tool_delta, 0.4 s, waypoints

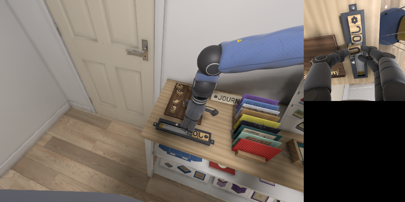R 184 594 391, 0 100 0, -53 1 -85, 27, tips 0 -26 176, 15 26 178, -15 21 177. Base. Camera 664, 0 73 68, 100 0 0

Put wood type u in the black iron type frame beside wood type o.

R502511506500500510486t500505499i500494498m500500500 B500500500
